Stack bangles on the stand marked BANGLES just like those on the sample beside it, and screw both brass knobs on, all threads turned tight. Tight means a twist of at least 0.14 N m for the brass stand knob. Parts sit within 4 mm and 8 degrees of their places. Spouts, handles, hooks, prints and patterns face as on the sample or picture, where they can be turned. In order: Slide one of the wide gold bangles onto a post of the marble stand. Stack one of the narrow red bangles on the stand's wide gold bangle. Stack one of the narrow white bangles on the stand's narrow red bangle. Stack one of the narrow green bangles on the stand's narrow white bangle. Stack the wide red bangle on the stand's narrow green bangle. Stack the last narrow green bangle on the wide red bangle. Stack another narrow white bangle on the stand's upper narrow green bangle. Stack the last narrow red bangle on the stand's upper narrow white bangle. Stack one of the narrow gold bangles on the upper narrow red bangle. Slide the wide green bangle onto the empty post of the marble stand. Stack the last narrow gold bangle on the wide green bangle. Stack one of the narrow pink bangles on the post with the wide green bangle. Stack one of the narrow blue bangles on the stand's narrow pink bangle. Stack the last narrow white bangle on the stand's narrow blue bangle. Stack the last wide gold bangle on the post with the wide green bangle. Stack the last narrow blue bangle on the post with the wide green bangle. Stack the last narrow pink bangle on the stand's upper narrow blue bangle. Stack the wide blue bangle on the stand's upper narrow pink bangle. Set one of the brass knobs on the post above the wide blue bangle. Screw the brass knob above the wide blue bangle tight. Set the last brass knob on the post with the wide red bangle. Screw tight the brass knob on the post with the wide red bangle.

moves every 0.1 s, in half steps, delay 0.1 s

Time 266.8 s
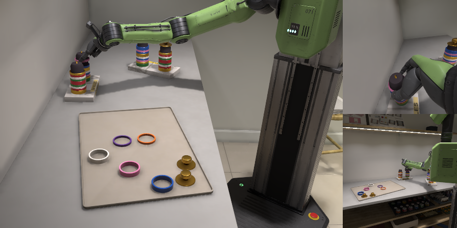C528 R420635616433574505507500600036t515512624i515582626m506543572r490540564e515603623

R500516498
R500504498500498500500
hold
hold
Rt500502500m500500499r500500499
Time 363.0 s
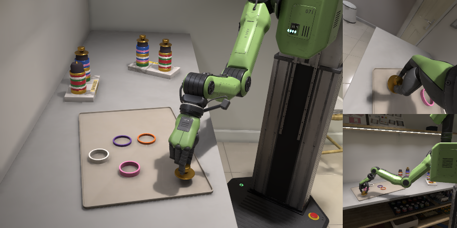C528 R518650461501600499459499409013t515528624i515567625m507544565r490541557e561624544

R442456564499530496500
R433468577503534497500
R429474582505534497500m500500499r500501499
R429476582504534499500
R429478582504534501500
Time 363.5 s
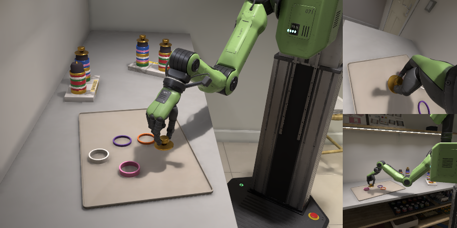C528 R501640480504600499433502425013t515528624i515567625m507545563r490543556e552626552

R431478584504536501500
R433480585504536499500
R435482585504536501500
R435482585504536501500
R437480584504538501500
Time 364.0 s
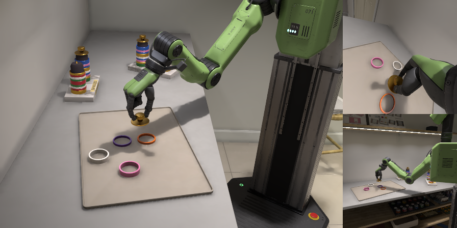C528 R483635502503600501412503452013t515528624i515567625m507545562r490543556e539625564

R440480582504536501500
R442482581504536501500
R444484581504536501500
R444482581504536501500
R446482580504538501500
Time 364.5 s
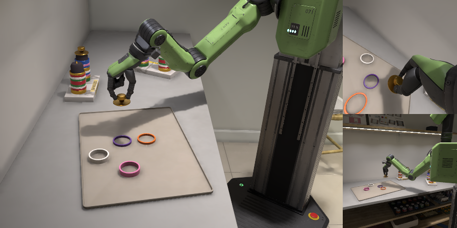C528 R469631522504600503402504482013t515528624i515567625m507545562r490543556e527621576

R448482580504538501500
R450484581504536501500
R450484581504536501500
R452482581504536501500
R454482582502536500500
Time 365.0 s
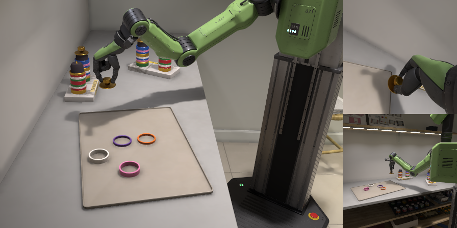C528 R453626546505600504402504521013t515528624i515567625m507545562r490543556e519614587

R456484584501538502500
R456484584501538502500
R457482587501536502500
R459482587501536504500
R459482589499536504500
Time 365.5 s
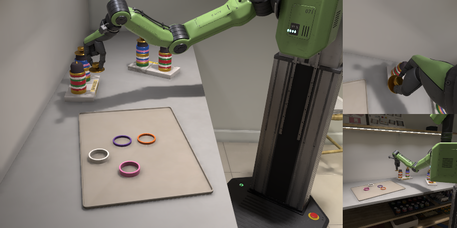C528 R440621569504600504416502554013t515528624i515567625m507545562r490543556e512605595

R461480587499536504500
R463482586497534505500
R471484573497528505500
R479488555499520506500
R490492533499512504500
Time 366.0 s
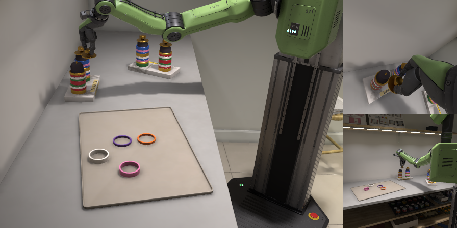C528 R430617591501600500436501577013t515528624i515567625m507545562r490543556e508595603

R497496512
hold
hold
hold
hold
hold
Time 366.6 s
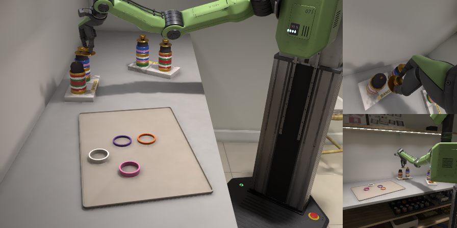C528 R429616593500600500439500579013t515528624i515567625m507545562r490543556e507594604

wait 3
R495500497500496500500
R489500493500490500500
R486500491500486500500
R482502488500484502500
R480504487500482502500
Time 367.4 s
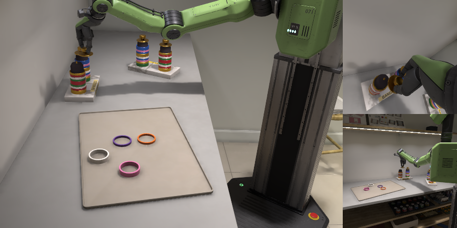C528 R426616592500600500433500574013t515528624i515567625m507545562r490543556e507593603

R480502487500482500500
R480502487500482500500
R478504487500482502500
R480508487500486502500
R484512490500488500500
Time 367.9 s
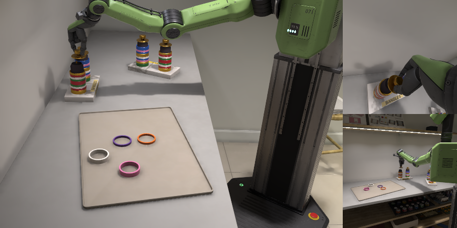C528 R421618588500600500421500562013t515528624i515567625m507545562r490543556e507592600

R491514494
R497512497
R500508500
hold
hold
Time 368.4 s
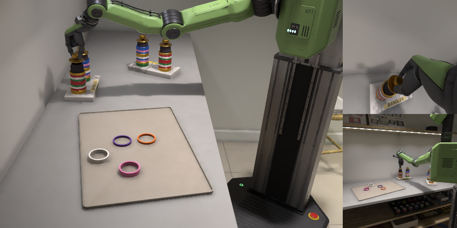C528 R419621587500600500419500559013t515528624i515567625m507545562r490543556e507592599

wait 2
R502502500
R502504500500502500500
R500506500
R500506500
R500506500
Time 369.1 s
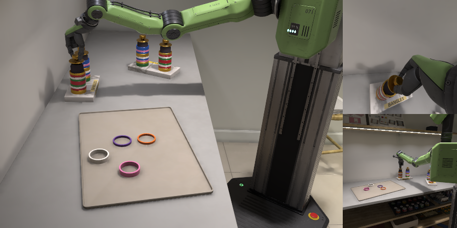C528 R419622588500600500420500560013t515528624i515567625m507545562r490543556e507592599

R502504500
R502504500
R500506500
hold
hold
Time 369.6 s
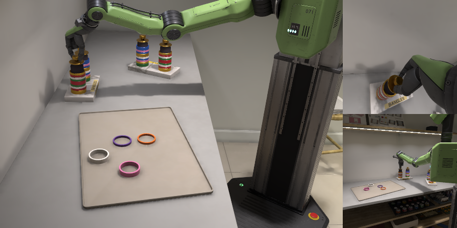C528 R419623588500600500420500560013t515528624i515567625m507545562r490543556e507593599

Rt501517495i502484495
Rt502519495i503483495
Rt502519494i503482495
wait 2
Rt501509498i502491498m500500501r500500501
Rt500496500i500504500m500500502r500499502
Rt498495500i501504500m500500503r500499503
Rt492498500i507503500
Rt487503500i513498500m500500502r500500502
Rt485507500i515494500m500499502
Rt490508500i509492500r500500501
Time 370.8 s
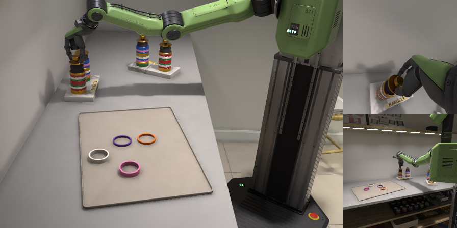C528 R419624588500600500420500560017t507525624i523570625m507545566r490542559e507593599

Rt500511500i501490499m500500502r500500501
Rt509515499i493485496
Rt513517497i491483494r500500501
Rt516511499i493487496
Rt516511498i493487495
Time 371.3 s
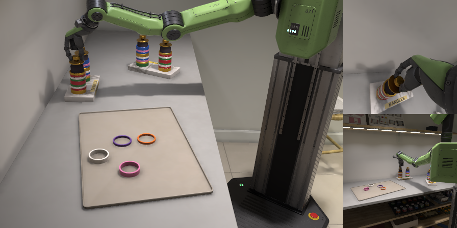C528 R419624587500600500420500560002t500535625i530560625m507544568r490542560e507593599

hold
Rt515513496i492486494m500500501
Rt515515495r500500501
Rt515517494i493485493
Rt514518494i494484494
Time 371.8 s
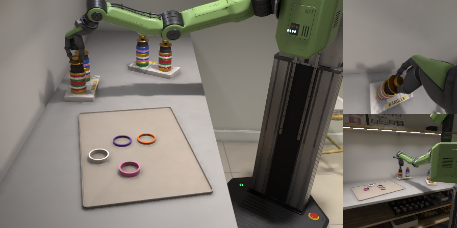C528 R419624588500600500420500560009t506530625i524563626m507544569r490542561e507593599

Rt513519494
Ri499483494
Rt505500500i499502500
Rt503496500i499505500
Ri499505500
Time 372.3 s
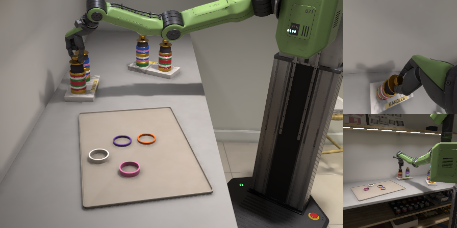C528 R419624588500600500420500560013t514527625i515566625m507544569r490542562e507593599

Rt496498499i503503499
Rt488501500i511499500
Rt484505500i516495500
Rt486508500i514493500
Rt495510499i505491499
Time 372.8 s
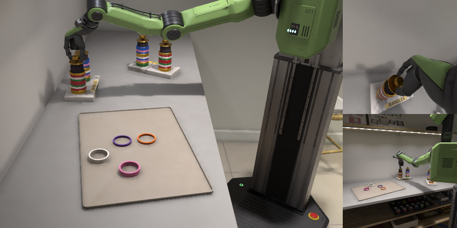C528 R419624587500600500420500560016t505525625i526569625m507544569r490542562e507593599

Rt506514499i496487498
Rt512517497i491483495
Rt515512499i492487496
Rt515511498
Rt515512498i493487495
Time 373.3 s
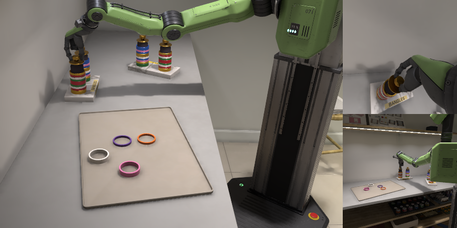C528 R419624587500600500420500560004t500534625i529560625m507544569r490542562e507593599

Rt515514497i493486494
Rt515515495i493486493
Rt515517494i494485493
Ri494484494
Rt512519493
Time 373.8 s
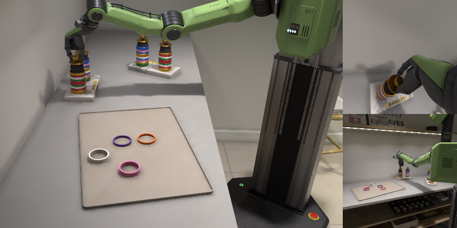C528 R419624588500600500420500560010t508529625i523564625m507544569r490542562e507593599

Rt511520493
Rt505500500i497501500
Rt504498500i498504500
Rt502496500i498506500
Rt498498499i501504499
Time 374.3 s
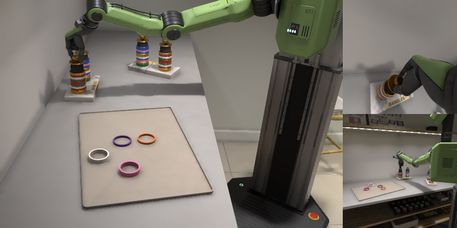C528 R419624588500600500420500559015t516526625i515568625m507544569r490542562e507593599

Rt491500500i508501500
Rt485504500i514496500
Rt484507500i515492500
Rt491509500i509491500
Rt502512499i500489498
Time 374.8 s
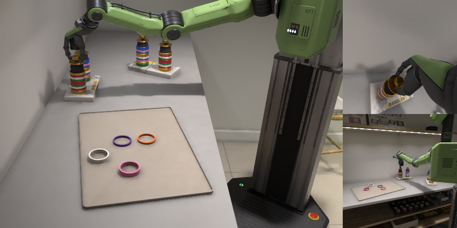C528 R419624587500600500420500560014t502527625i529567625m507544569r490542562e507593599

Rt511516498i493485496
Rt513517497i491484494
Rt515511499i492487496
Rt516511498
Rt516512497i493487494
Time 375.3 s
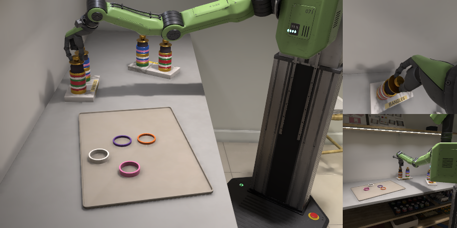C528 R419624587500600500420500560004t501534625i529561625m507544569r490542562e507593599

Rt515514496i493486494
Rt515516495i493485494
Rt514518494i493485494
Rt513519494
Rt512520493i497483494
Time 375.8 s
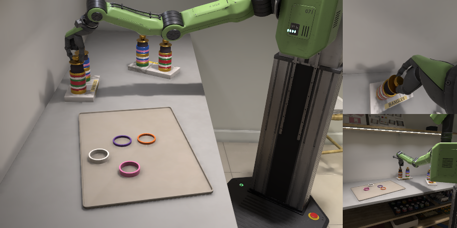C528 R419624588500600500420500560011t509528625i521564625m507544569r490542562e507593599

Ri499483494
Rt504499499i497503500
Rt502496500i498506500
Rt501496500
Rt494498500i505503500
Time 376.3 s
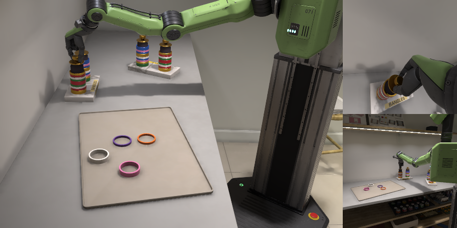C528 R419624587500600500420500559016t516525625i515568625m507544569r490542562e507593599

Rt487502500i512498500
Rt483507500i516494500
Rt487509500i512492500
Rt497511500i503490499
Rt508514499i495486497
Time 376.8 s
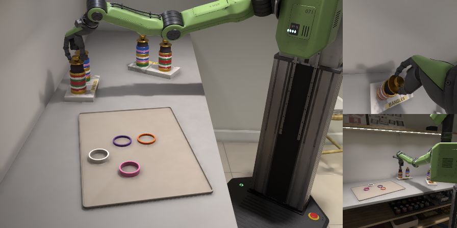C528 R419624587500600500420500560011t499529625i531566625m507544569r490542562e507593599

Rt514517497i492483494
Rt516511498i493487495
Ri493487495
Rt515512498i492487495
Rt515514496i492487494
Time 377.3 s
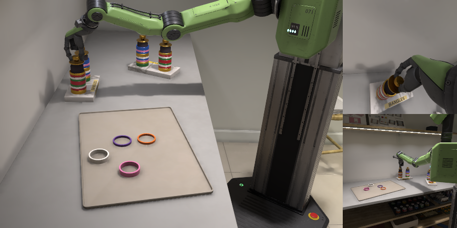C528 R419624588500600500420500560004t502533625i530560625m507544569r490542562e507593599

Rt515515495i492486494
Rt515517494i493485494
Rt514518494i494484494
Rt513520493i496484494
hold
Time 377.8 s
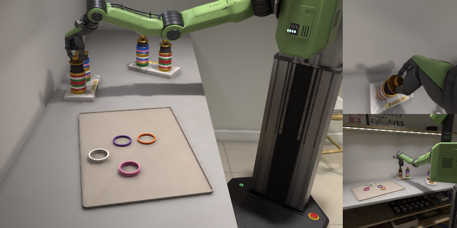C528 R419624588500600500420500560012t510528625i519564625m507544569r490542562e507593599

Rt504500500i498502500
Rt503497500i499505500
Rt503496500i499505500
Rt497498500i502503500
Rt489500500i509500500
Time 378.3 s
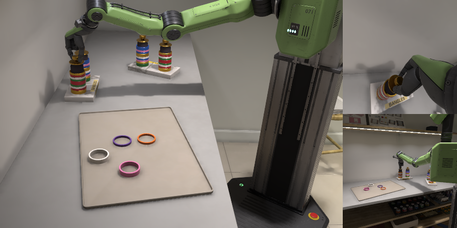C528 R419624587500600500420500559017t517525625i515570625m507544569r490542562e507593599

Rt484505500i515496500
Rt485508500i515493500
Rt493510499i507491499
Rt504513499i498488498
Rt512516498i492484495
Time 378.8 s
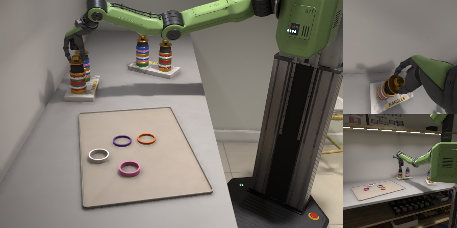C528 R419624587500600500420500560008t498531625i532564625m507544569r490542562e507593599

Rt513517497i491484494
Rt515511499i492487496
Rt516511498i493487495
Rt516512497i493487495
Rt515515496i492486494
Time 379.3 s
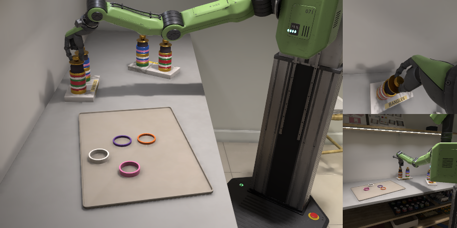C528 R419624588500600500420500560006t503532625i528562625m507544569r490542562e507593599

Rt515516494
Rt514518494i494484494
Rt513520493
Ri498482494
hold
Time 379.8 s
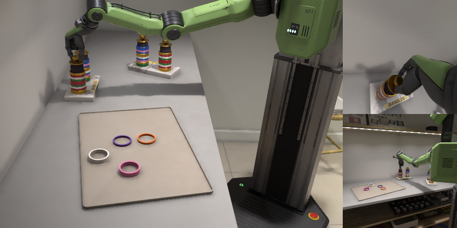C528 R419624588500600500420500560013t513527625i518565625m507544569r490542562e507593599

Rt503499499i497503499
Rt502496499i498506499
Rt500497500
Rt492499500i506502500
Rt485503500i513497501
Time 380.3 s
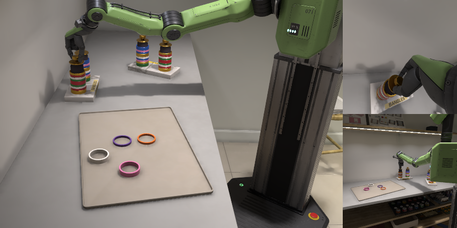C528 R419624587500600500420500559018t517524624i515571625m507544569r490542562e507593599

Rt483507500i516493501
Rt489509500i511492500
Rt500511499i502490498
Rt510515498i494485496
Rt514517497i491483494
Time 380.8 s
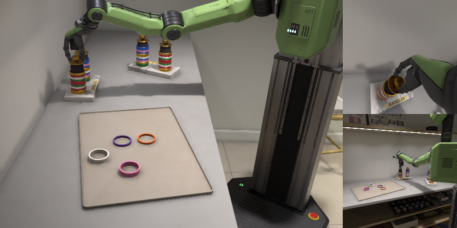C528 R419624587500600500420500560005t498533625i532562625m507544569r490542562e507593599

Rt515511499i492487496
Rt515511498
Rt516512498i493487495
Rt515514496i493486494
Rt515515495i492486493
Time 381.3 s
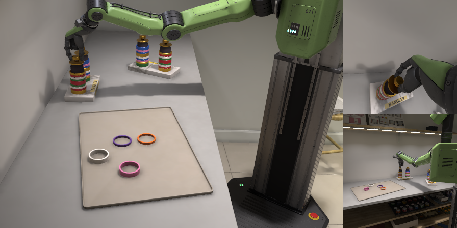C528 R419624588500600500420500560007t503531625i528562626m507544569r490542562e507593599

Rt515517494
Rt514519494i494484494
Rt512520493
Rt510521493
Rt503500499i498501500
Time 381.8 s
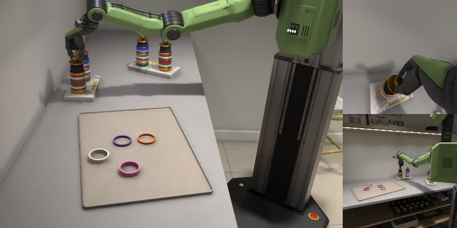C528 R419624588500600500420500560013t513527625i518566625m507544569r490542562e507593599

Rt502497499i499505500
Rt501497500i499505500
Rt496498500i504503500
Rt488501500i511499500
Rt483506500i515494500
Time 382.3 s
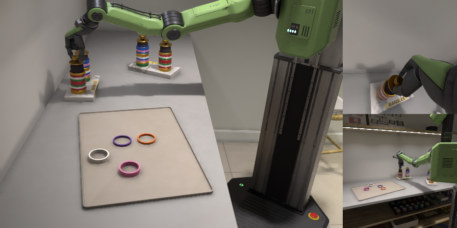C528 R419624587500600500420500559019t516524625i516571625m507544569r490542562e507593599

Rt485508500i513492500
Rt495510500i505491499
Rt506514499i496487497
Rt513517498i491484495
Rt516512499
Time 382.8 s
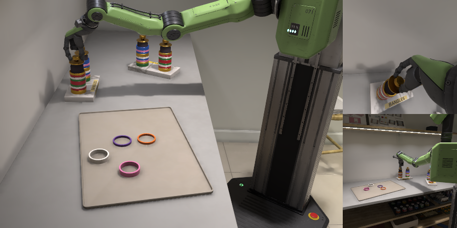C528 R419624587500600500420500560004t499534625i531560625m507544569r490542562e507593599

Ri493487496
Rt516512497i494487495
Rt515514496i493486494
Rt515515495i493486494
Rt515517494i493485493
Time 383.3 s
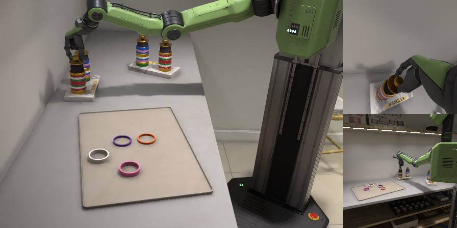C528 R419624588500600500420500560008t504531625i527562625m507544569r490542562e507593599

Ri494484494
Rt513520493i495483494
hold
Rt505501499i497501500
Rt503499499i499504500
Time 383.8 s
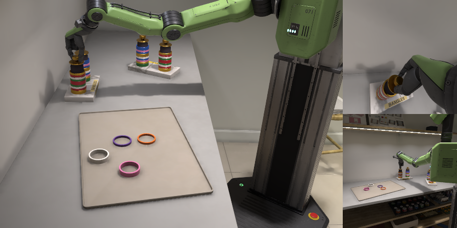C528 R419624588500600500420500560013t514527625i516566625m507544569r490542562e507593599

R500498498t502497499i499505500
Rt498498500i501503500
Rt491500500i508501500
Rt484504500i514496500
Rt484508500i515493500
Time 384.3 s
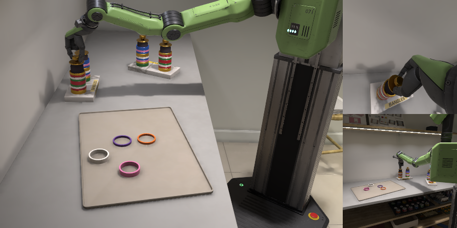C528 R419624587500600500420500560019t513524624i518571625m507544569r490542562e507593599

Rt491509500i509492499
Rt502512499i500489498
Rt511516498i493485496
Rt513517498i491483495
Rt515511499i492487496
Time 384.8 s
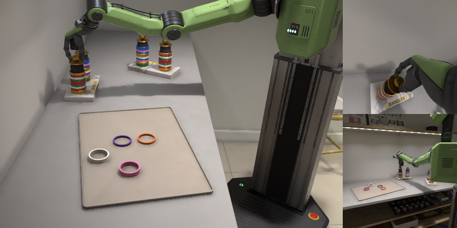C528 R419624588500600500420500560003t500534624i531560625m507544569r490542562e507593599

hold
Rt516512497i493487494
Rt516514496i493486494
Rt515516494i492486493
Rt515517494
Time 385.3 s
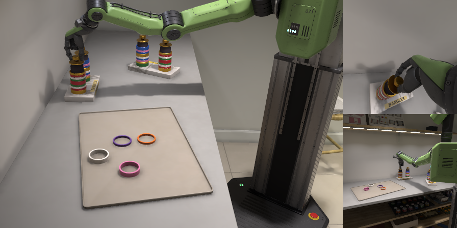C528 R419624588500600500420500560008t505530625i526563625m507544569r490542562e507593599

Rt514519494i495483494
Rt512520493i497482494
Rt509521493
R500500498t502500499i498502500
Rt500497499i499505500
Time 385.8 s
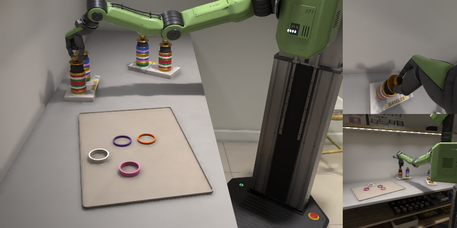C528 R419624588500600500420500560013t517527625i515566625m507544569r490542562e507593599

Rt499497500
Rt493498500i505502500
Rt486502500i512498500
Rt483507500i516494500
Rt488509500i512492500
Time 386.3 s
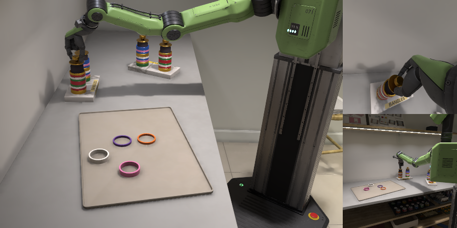C528 R419624587500600500420500560018t509524625i520570625m507544569r490542562e507593599

Rt498510500i504491499
Rt508514499i495486497
Rt513517497i491483494
Rt515512499i492487496
Rt516511498
